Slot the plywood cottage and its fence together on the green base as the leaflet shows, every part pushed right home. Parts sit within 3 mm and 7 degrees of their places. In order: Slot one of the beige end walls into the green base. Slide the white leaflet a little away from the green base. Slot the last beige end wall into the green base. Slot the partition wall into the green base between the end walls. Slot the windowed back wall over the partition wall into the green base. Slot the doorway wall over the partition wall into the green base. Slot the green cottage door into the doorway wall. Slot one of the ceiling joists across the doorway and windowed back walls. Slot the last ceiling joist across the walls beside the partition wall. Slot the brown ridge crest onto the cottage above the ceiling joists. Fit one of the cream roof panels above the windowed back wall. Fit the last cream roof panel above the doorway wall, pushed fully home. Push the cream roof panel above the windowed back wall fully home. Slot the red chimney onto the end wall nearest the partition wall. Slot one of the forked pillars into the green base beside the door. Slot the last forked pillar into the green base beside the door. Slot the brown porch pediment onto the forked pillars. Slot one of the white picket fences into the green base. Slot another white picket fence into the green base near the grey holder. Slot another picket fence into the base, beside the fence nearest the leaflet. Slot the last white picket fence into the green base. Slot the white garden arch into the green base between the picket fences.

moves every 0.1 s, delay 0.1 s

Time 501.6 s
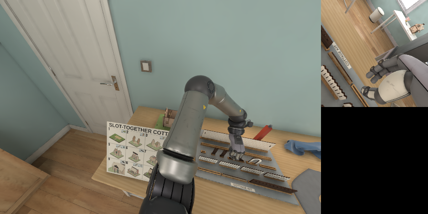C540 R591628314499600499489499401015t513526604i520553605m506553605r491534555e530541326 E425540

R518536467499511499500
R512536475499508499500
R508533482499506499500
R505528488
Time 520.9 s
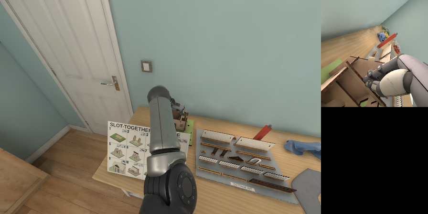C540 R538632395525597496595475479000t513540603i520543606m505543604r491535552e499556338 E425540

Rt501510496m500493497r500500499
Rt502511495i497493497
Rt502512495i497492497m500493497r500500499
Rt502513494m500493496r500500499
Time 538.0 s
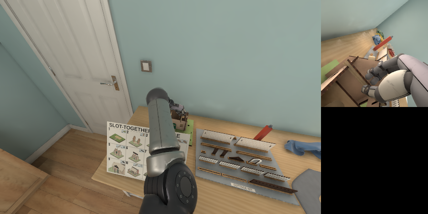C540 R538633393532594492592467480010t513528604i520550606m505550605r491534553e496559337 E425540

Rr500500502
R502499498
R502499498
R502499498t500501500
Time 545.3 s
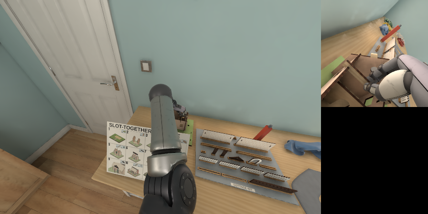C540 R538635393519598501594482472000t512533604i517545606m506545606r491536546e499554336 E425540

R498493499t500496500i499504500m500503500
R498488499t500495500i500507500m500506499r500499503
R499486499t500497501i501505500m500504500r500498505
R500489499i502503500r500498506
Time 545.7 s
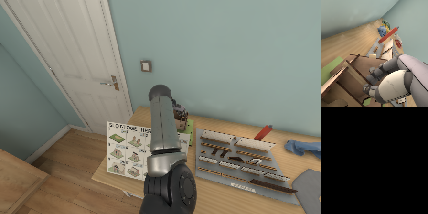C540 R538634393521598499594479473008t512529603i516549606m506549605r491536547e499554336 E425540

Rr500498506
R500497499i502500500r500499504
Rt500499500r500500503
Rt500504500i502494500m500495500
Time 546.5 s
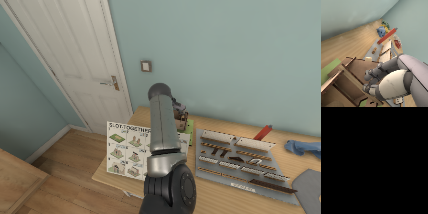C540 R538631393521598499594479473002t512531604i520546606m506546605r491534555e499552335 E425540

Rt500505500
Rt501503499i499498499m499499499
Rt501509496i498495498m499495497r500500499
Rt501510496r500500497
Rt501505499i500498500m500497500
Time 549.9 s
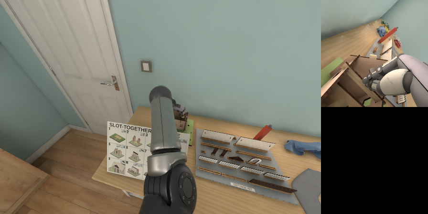C540 R538635394522598499594478472000t513540603i521538604m503538603r491534549e500556337 E425540

R501508499
R501508499r500501499
R502509498r500501499
R502509498
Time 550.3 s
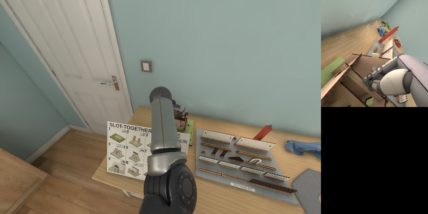C540 R538636394522597499594478472000t512541603i521539604m503537603r491535548e500557337 E425540

R502509498
R502510499
R502511499
hold
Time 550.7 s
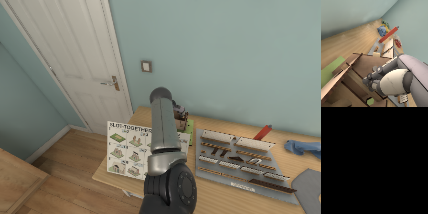C540 R538637394523597500593478472000t512541603i520538604m503537603r491536547e500558338 E425540

R502511499
hold
R501501502500500500500
hold
hold
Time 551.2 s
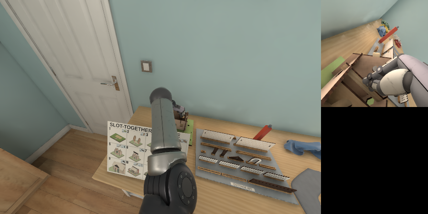C540 R538636395523597500593478472000t512541603i520538604m503537603r491536547e500558338 E425540

hold
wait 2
R500495499
R500487499
R500477499t501503499i499499500m502501501
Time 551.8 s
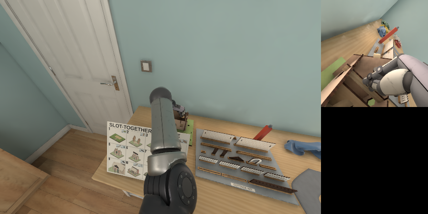C540 R538636394523597500593478472000t512541603i520538604m503537603r491536547e500558337 E425540

R500469498t501504498m502501500r500499501
R500462498t501503499i499499500r500499502
R501458497499502500500t500503499i499499499r500499503
R506457493499507501500t500505498i498497498m500498499
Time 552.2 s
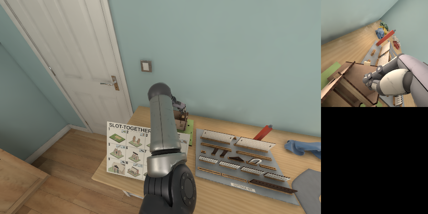C540 R538627394523597500593478472000t513541603i521540605m505539604r491535548e499551335 E425540

R514459485498513503500t500509496i497494497m500497498
R524467474497518504500t501510496m500496498r500501498
R532475465497521504500t500506497i498495499m499498499
R535485459497521504500t499500498i499500500m499502500r500500499
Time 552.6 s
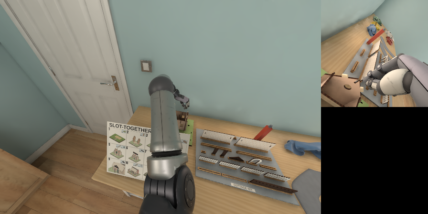C540 R542613390520598495590480461000t514541603i521542605m505539604r491535550e501544332 E425540

R535491458497520504500t498489501i500507501m500510502r500499504
R532496460498518504500t498482501i502514502m500511502r500498506
R528498464498516504500t498482502i501513501m500515503r500498506
R523500469499513503500i500508500r500499504
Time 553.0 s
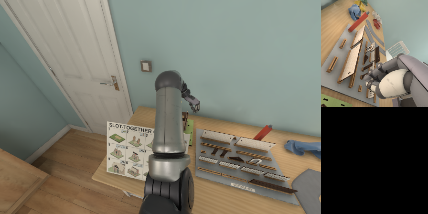C540 R554610376513599488579483441000t513535603i521548606m505545605r492535552e507538330 E425540

R518501475499510502500t500495500m500506500
R511500484499507501500
Rt501500500i499500499
hold
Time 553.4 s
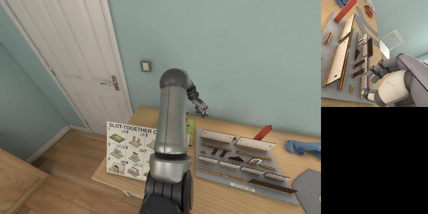C540 R561610367508599486571485431020t511523604i521556606m505555606r492534555e510536328 E425540

R499500498500500500500t501501501i499499499m501500500
hold
R499499499
B496500500
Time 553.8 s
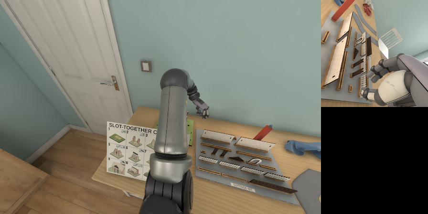C540 R561610367507599485570485431019t512524604i520555605m505555605r492534555e510536328 E425540

B486500500
B471500501
B457500501
B447499501
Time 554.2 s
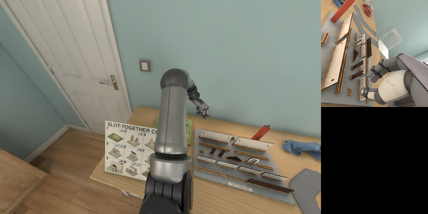C540 R562610367508599485570484431018t512524605i520555605m506555605r492534555e513536328 E426540

B442499501
B442499501
B447500501
B455500500
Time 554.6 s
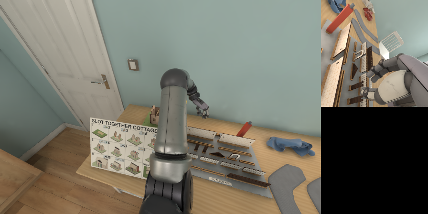C540 R561610367507599485570485431018t512524605i520555605m506555605r492534555e510536328 E425540

B466500500
B481500500
hold
hold
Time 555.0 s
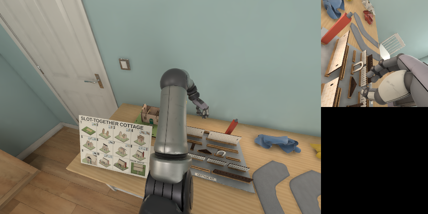C540 R560610367507599486570485431018t512524605i520555605m506555605r492534555e508536329 E425540

hold
hold
hold
hold
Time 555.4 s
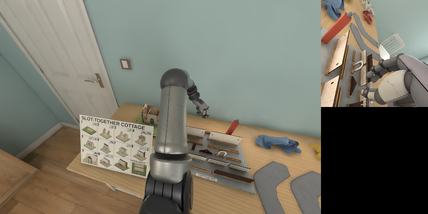C540 R562610367507599485570484431018t513524605i520555605m506555605r492534555e511536328 E425540

hold
hold
R503500494500502500500
R508500488500505501500
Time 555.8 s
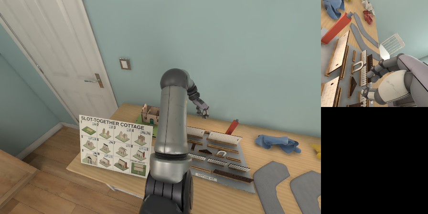C540 R561610367507599485570485431018t512524605i520555605m506555605r492534555e511536328 E425540

R513501481500508502500
R516502476500510503500
R520504470500512503500
R523505464500514503500
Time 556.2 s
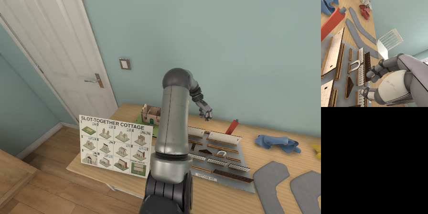C540 R565611362504599485565486425018t512524605i520555605m506555605r492534555e513536327 E425540

R527507457500517504500
R529509452500519505500
R530512448500521505500
R531514445500522505500
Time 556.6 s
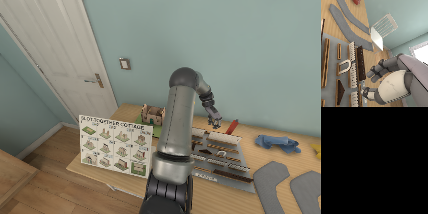C540 R574613348496599485550489414018t512524605i520555605m506555605r492534555e518535326 E425540

R529516444501523505500
R528518444502523505500
R525520444502523505500
R522522446502523505500
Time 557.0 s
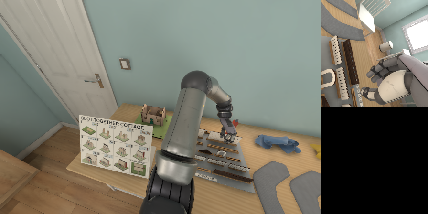C540 R584619330486598489526493404018t513524605i520555605m506555605r492534555e528537324 E425540

R519525448502523505500
R517528452503523504500e538519487
R513530457503521504500e538519484
R510531464503519503500e536519483
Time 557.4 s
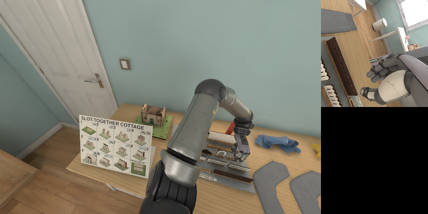C540 R591627312477597497499496400018t513524605i520555605m506555605r492534555e540543322 E425540

R506531472502516502500e530519485
R503530481502513502500
R500525488501509501500
R499520493501505501500
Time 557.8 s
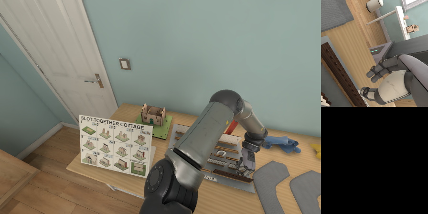C540 R594638302474596505479499402018t513524605i520555605m506555605r492534555e551549316 E425540

R499512497
hold
R499500500500501499500
hold
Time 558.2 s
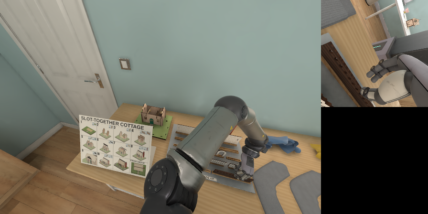C540 R594644301473596507474500403018t513524605i520555605m506555605r492534555e554552315 E425540

hold
hold
R499499499
R499500499
R499506499500499500500
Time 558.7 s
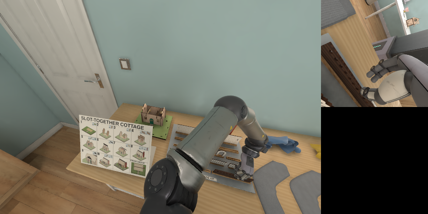C540 R594644301474596507473500404018t513524605i520555605m506555605r492534555e554552315 E425540

R500512499
R499519500
R499522500501500500500
R499522500
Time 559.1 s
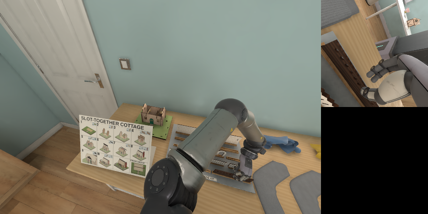C540 R595648301473596507474500403018t513524605i520555605m506555605r492534555e555555315 E425540

R499520499t500504500i500496500m500496500
R499516499t500505500i500495500m500495500
R499512499t500505500m500495500
Rt500505500i500495500m500494500
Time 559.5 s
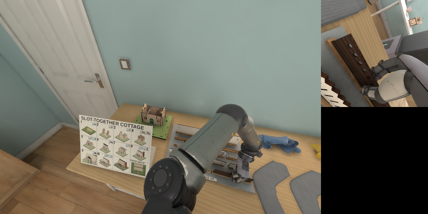C540 R595655301473596508474501403011t513527605i520551605m506552605r492534555e557560314 E425540

Rt500505500i500495500m500495500
Rt500505500i500495500m500494500
Rt500505500i500494500m500494500
Rt500502499i500497500m500499499
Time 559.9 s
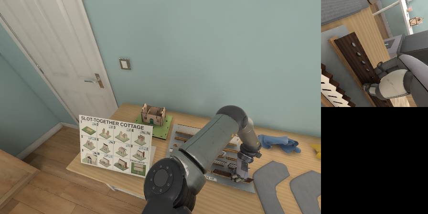C540 R595657301473596508474500403002t513532605i520546606m506546606r492534555e558561313 E425540

Rt501507498i499497499m499497498r500500499
Rt501512495i498496497m499496496r500500497
Rt501514495i498495497m499494497
hold
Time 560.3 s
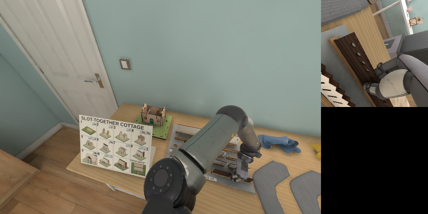C540 R595657301473596508474500403000t513533604i520546605m505546605r492534554e558561313 E425540

Ri499493497m500493497r500500498
Rr500500498
Ri499493498r500500498
R498499500
Rr500500498
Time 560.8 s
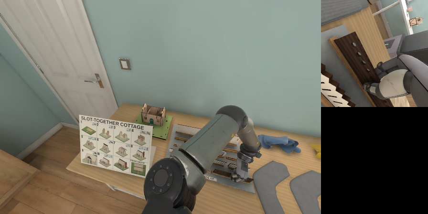C540 R595657301473596508474500403000t513533604i520545605m506545605r492534551e558561313 E425540

hold
hold
R499492499t501513495r500501498
R499485500
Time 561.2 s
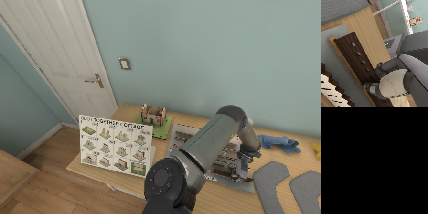C540 R594657301473596508474500403000t513533604i520545606m506545605r492534549e558561314 E425540

R498476500500499500500e494484502
R497470501500497500500e491480504
R497463504500492500500r500501499e484475508
R495458509500487500500e476473513
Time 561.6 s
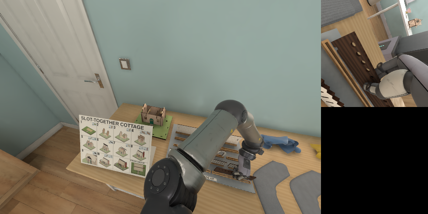C540 R594649301473596507476500403000t513533604i520545606m506545605r492535548e555556314 E425540

R492457516500482500500e470472515
R489459521500479500500
R486463526500477500500
R485467528500476500500
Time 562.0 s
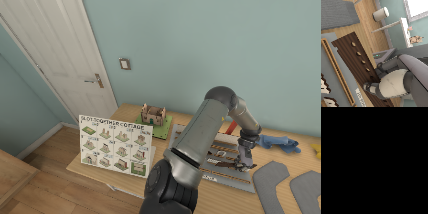C540 R592635307473596501497501400000t513533604i520545606m506545605r491536547e546547319 E425540

R485471530500476501500
R484474532500476501500
R484477534500476500500
R483480535500476500500
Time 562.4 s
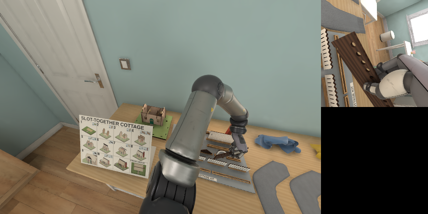C540 R587625318473596493526500403000t513533604i520545606m506545605r491536547e535539322 E425540

R483482535500476500500
R483483536500476500500
R482485537500476500500
R482486537500477500500
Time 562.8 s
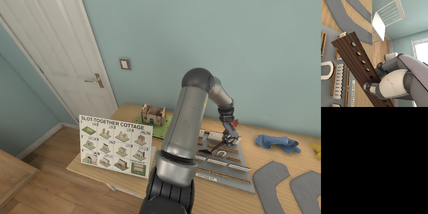C540 R582619330476596485552500415000t513533604i520545606m506545605r491536547e526534323 E425540

R482488537500477500500
R482488538501476500500
R481490538501476500500
R481490538500476500500
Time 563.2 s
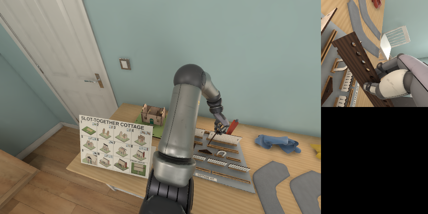C540 R576615343481596479574500433000t513533604i520545606m506545605r491536547e520531323 E425540

R481491538500476500500
R482492538500476501500
R482493537500477500500
R483493535500478500500
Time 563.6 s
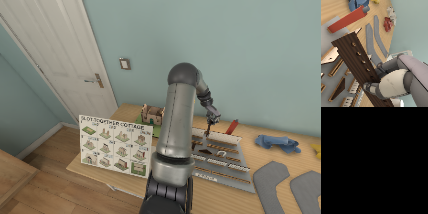C540 R570612356488596474590500457000t513533604i520545606m506545605r491536547e516530323 E425540

R485494531501481500500
R487496525501484500500t502513495r500501500
R491497516501490500500
R495498507500495500500
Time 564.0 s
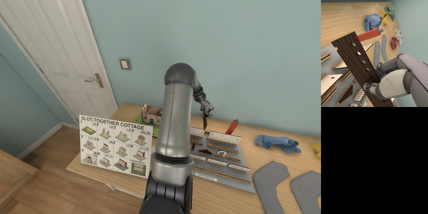C540 R566611366494596473598500478000t513533604i520545606m506545605r491536547e513531324 E425540

hold
hold
hold
B503502500
B511507500
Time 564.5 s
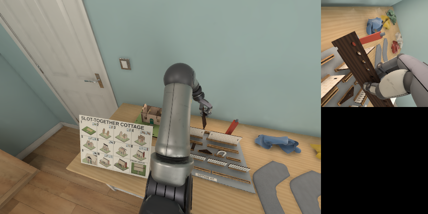C540 R565610368494596472598500480000t513533604i520545606m506545605r491536547e513531324 E425540

B522514500
B533521500
B542526500
B549530500
